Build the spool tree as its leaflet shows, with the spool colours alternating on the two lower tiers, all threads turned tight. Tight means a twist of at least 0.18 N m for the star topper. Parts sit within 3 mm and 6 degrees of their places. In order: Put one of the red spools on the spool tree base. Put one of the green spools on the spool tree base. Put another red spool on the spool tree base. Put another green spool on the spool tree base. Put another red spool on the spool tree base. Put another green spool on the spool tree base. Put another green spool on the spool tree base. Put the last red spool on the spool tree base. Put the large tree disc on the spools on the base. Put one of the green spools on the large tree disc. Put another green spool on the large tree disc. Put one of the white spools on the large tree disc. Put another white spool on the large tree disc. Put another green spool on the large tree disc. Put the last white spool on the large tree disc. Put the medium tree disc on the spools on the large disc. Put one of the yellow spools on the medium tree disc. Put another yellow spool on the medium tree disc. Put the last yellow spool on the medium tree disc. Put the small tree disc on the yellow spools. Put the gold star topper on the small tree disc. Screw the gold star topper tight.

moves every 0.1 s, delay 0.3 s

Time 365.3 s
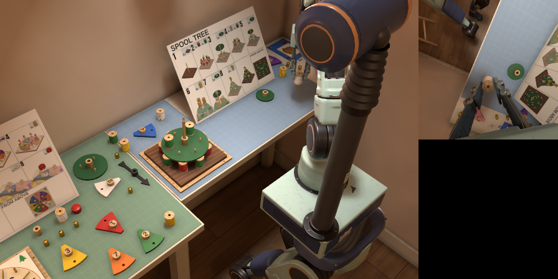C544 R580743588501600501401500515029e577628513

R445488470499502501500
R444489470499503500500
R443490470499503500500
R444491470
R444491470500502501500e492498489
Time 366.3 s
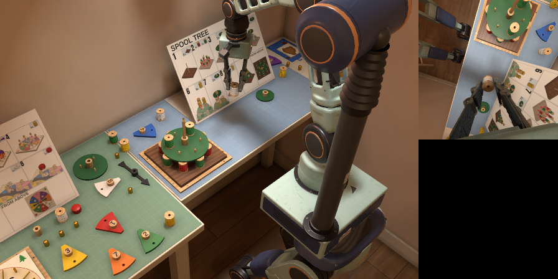C544 R519731555501600500403501525029e562619491

R444501471500501500500
R447504472500502500500
R451506474
R466508482
R480509489
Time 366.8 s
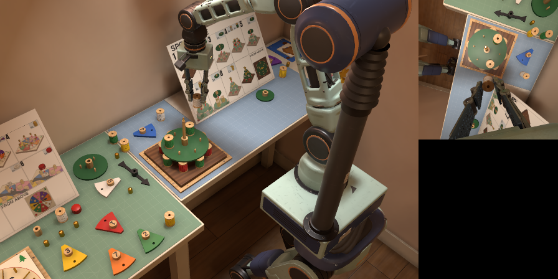C544 R488730538501600500404501527029e551622490

R492507496
R498505499
R500503500
R500502500
hold
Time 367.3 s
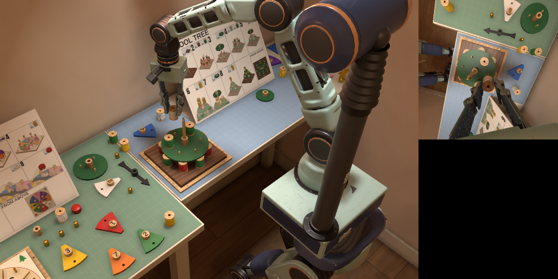C544 R472734529501600500404501529029e541627491

hold
hold
R501507500
R501514499502500500500
R501524499504500499500
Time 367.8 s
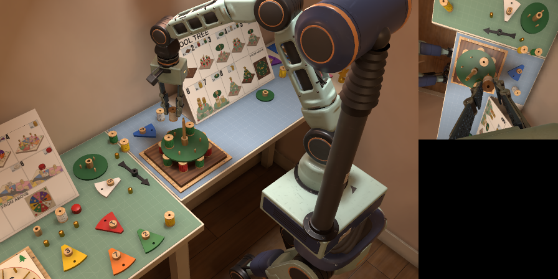C544 R472735529500600500404500529029e541627491

R500530498505500499500
R500528499
R500520500
R500514500
R500511500
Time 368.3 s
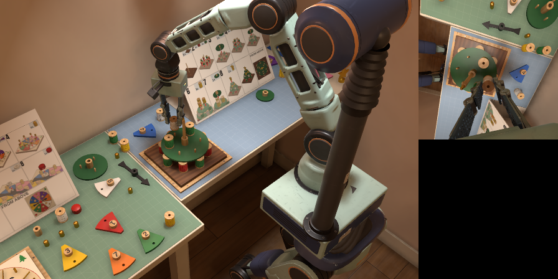C544 R472746529502600505404500529029e537629491

R500509500
R500508500
hold
hold
R500501500500500500513
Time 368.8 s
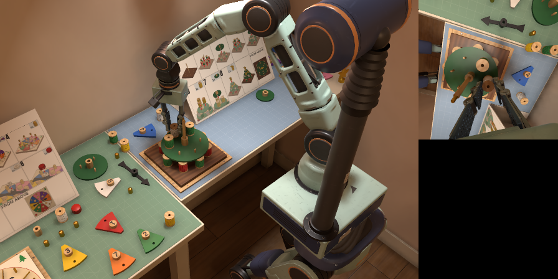C544 R472753529501600505404500529029e534631493

hold
hold
R500499500
R500492500
R499484501500500500503
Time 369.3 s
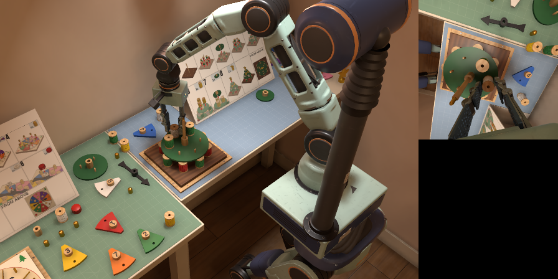C544 R472754529501600505404500529041e534632493

R497479507500497500500
R493480516501494499500
R488488530502487499500
R483498542503480500500
R481506547503476500500e490522528
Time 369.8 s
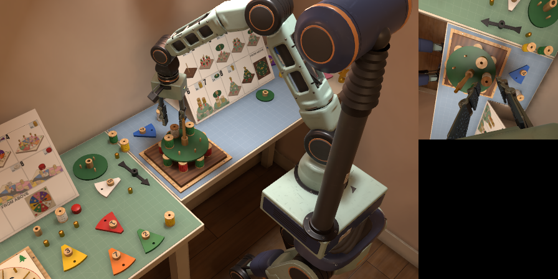C544 R471747531501600506403500526045e536630492

R480511547504474500500e490524530
R480515546504475501500
R481517542504478502500
R486519533503485502500
R491518521502491501500
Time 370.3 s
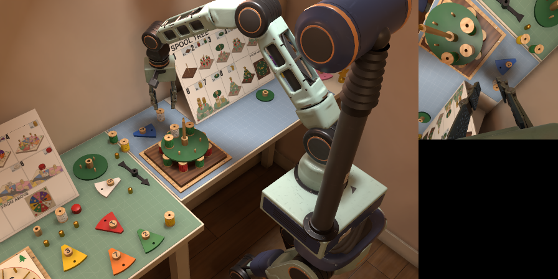C544 R461748554499599512401501485045e531639504

R495513510
R498507503
R500503500
R500502499
hold
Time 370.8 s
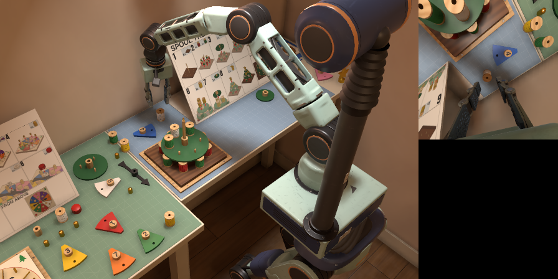C544 R456756567495599514406500466045e527651514

hold
hold
R501507500
R501514500
R501521501
R501524501
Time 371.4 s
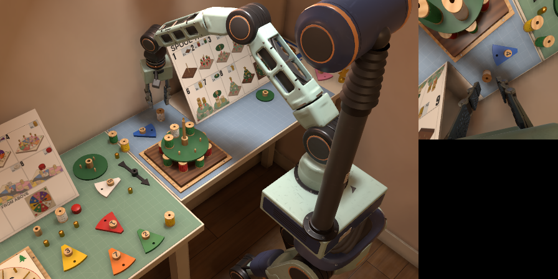C544 R456757566495599514406500466045e526651514

R501520500
R501513500
R500505500
hold
hold
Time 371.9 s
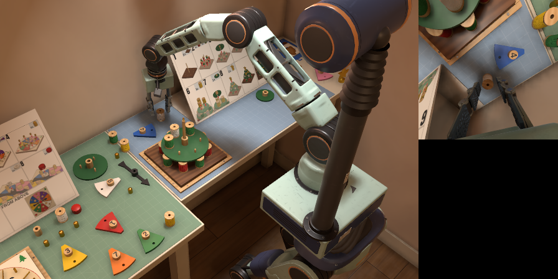C544 R456767567495599514406500466045e524655515

hold
R501500500500499500479
hold
hold
R499499500
R500492500
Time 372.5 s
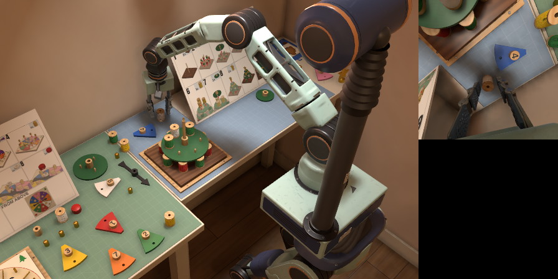C544 R456768567495599514406500466043e524655516

R500482498
R501469489500500500493
R502460477500500500504
R505459462
R507465451
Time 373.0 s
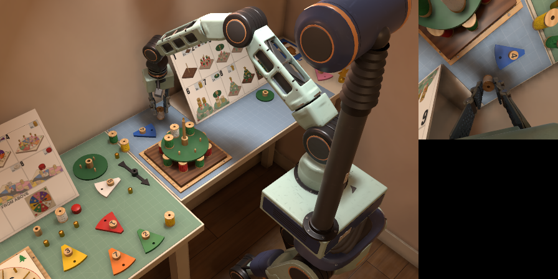C544 R456764566495599514406500465029e525653515

R508472444500499500500
R510476443
R512478441499499499500
R513479441e521478472
R516480442499499499500
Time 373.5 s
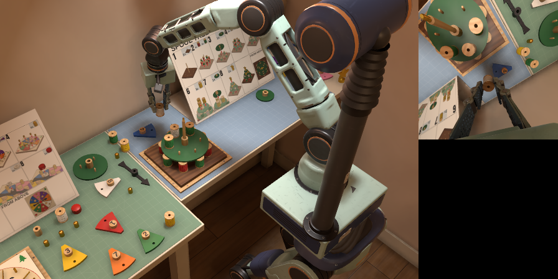C544 R459745545493599515406499465029e533635500

R520481446499499499500
R523485456
R524490471
R519499487499500499500
R512506499
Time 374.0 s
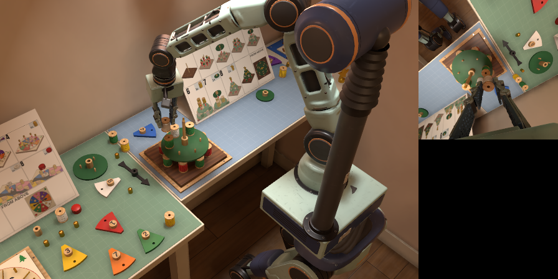C544 R468734514493599515407499463029e546622483

R505508503
R502506502
R500503500
hold
R500501500
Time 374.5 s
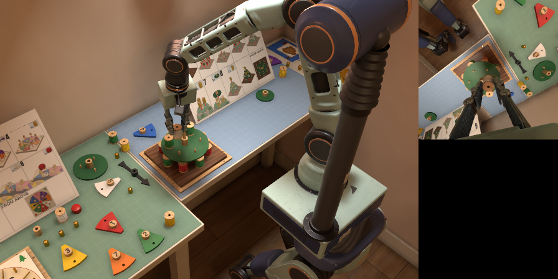C544 R476733507494599514407500463029e553619478

hold
hold
hold
R499506499
R499514499
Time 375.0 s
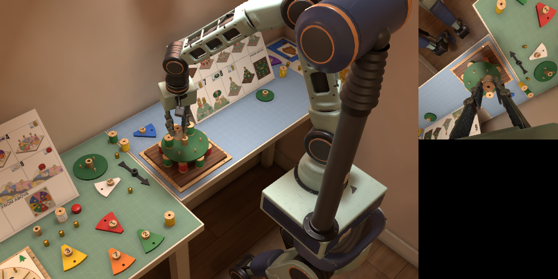C544 R477734507494599514407500463029e553619478

R500524498
R502530497
R502527497
R501519498
R501513500
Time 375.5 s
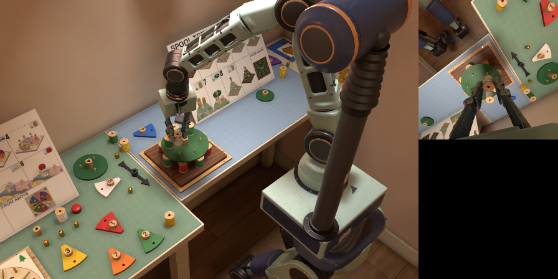C544 R477742506494599514407500463029e550620479

R500511500
R500509500
R500507500
R500504500
hold
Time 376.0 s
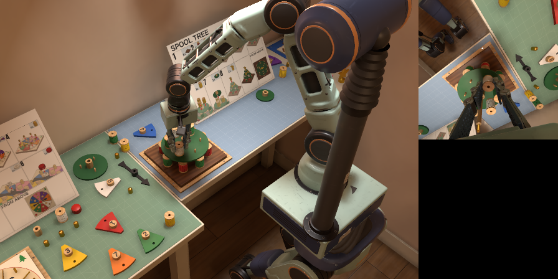C544 R477751506494599514407500463029e544623482

hold
R500500500
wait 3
R500501500500500500517
hold
hold
R500499500
R500492500
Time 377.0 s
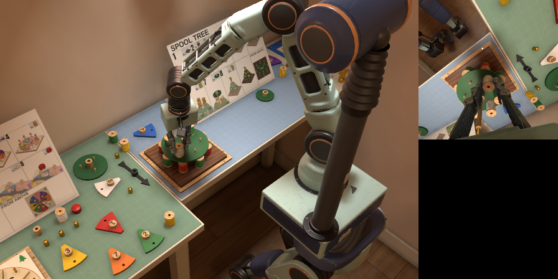C544 R477753506494599514407500463030e543623482

R498485500
R492481498500499500500
R482482496500498500500
R464487495501496500500
R449493496502493501500
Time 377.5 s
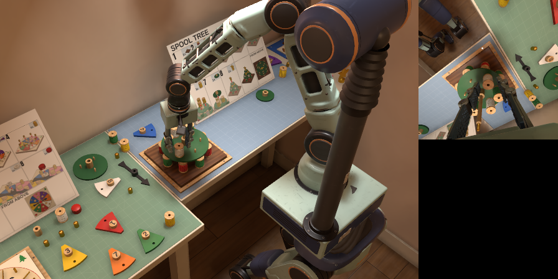C544 R477749506494599514407500463046e545622481

R441500502503491501500
R441503509503489502500
R442506518503488502500
R445508526503488503500
R450510533503488504500
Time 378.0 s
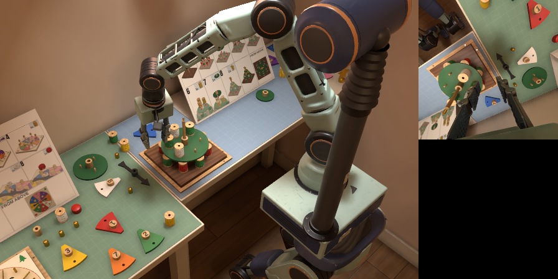C544 R456743504492598516411500454046e535628483

R456511539503488504500
R462513544503490503500
R468515547502491503500
R479516540502494503500
R489514529501497502500
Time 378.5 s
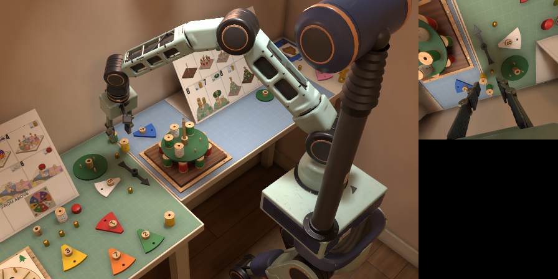C544 R427748518485597518424500435046e517645492

R494510514
R498507506
R500503501501500501500
hold
hold
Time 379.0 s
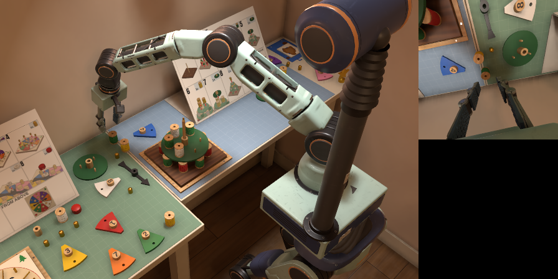C544 R417755536481596518430500428046e510660501

R502508501
R503516502
R503523502e499508506
R502525501
R502521501
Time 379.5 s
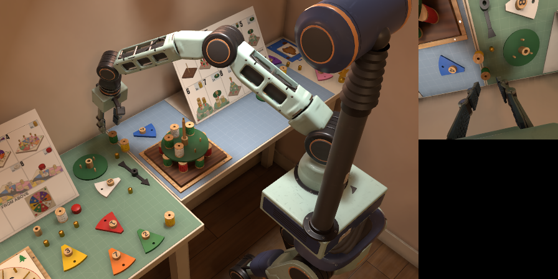C544 R417757536480596519430500428046e510660501

R500512500
R500506500
hold
hold
hold
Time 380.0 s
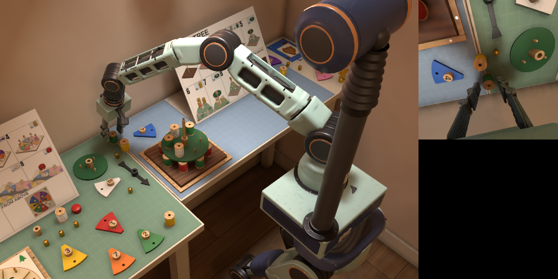C544 R418768537480596519430500428046e509664503

R500499499500500500478
hold
hold
R500498500
R500492500
R501484499
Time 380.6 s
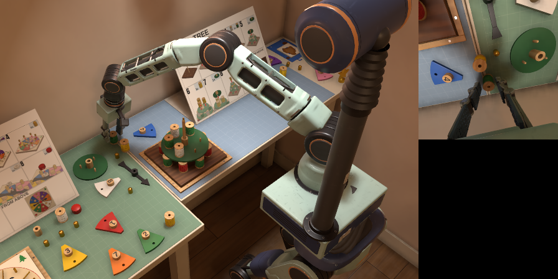C544 R418768537480596519430500428036e509664503

R507471495500500500493
R516461490500498500504
R528459484500497500500
R537463479500496500500
R542467476499495499500
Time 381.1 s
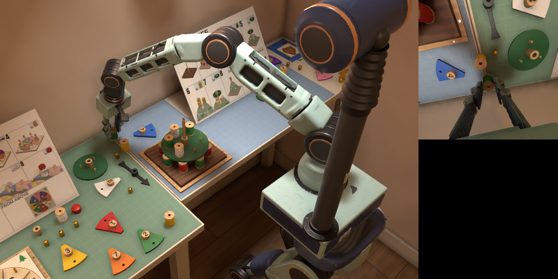C544 R419761536480596519430500428029e511659502

R546470474499494499500
R547474474499493499500
R548476474499493498500
R549478475499493498500
R550480476499493499500
